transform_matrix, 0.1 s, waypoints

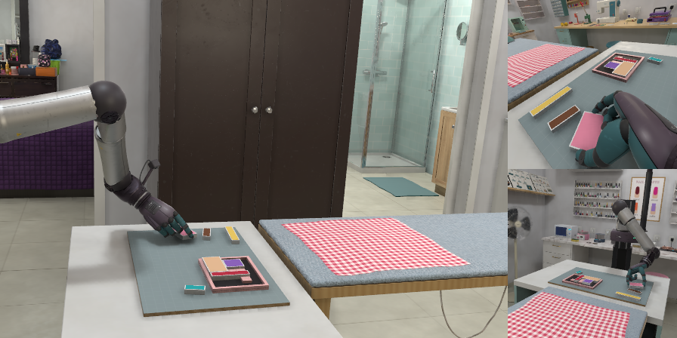R 667 86 34, 67 8 -73, 12 -99 0, 45, tips 15 5 124, 15 87 125, 6 44 67, -10 40 59, -22 41 54. Base. Camera 20 -1380 604, 50 84 -23, 86 -50 6
matrix: 0.729 0.118 0.675 0.667 0.086 -0.993 0.081 0.086 0.680 -0.001 -0.734 0.034; gripper: 0.045; thumb: 0.015 0.005 0.124; index: 0.015 0.087 0.125; middle: 0.006 0.044 0.067; ring: -0.010 0.040 0.059; little: -0.022 0.041 0.054
base: 0.000 0.000 0.000

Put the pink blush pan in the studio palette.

matrix: 0.728 0.113 0.676 0.666 0.082 -0.994 0.078 0.064 0.681 -0.001 -0.733 0.064; gripper: 0.031; thumb: 0.015 0.012 0.124; index: 0.015 0.081 0.126; middle: 0.006 0.045 0.065; little: -0.021 0.041 0.054
